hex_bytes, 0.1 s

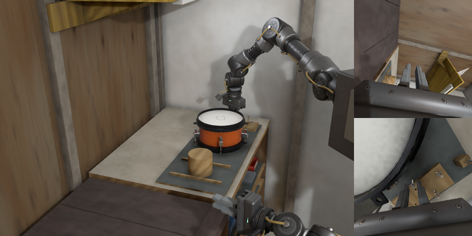R 251 759 1738, 0 100 -1, -61 0 79, 20. L 92 631 889, -78 2 63, -1 -100 1, 14. Camera 821, -1 39 92, 100 3 0

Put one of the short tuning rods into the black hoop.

800800800800800800FF0800800800800800800E06
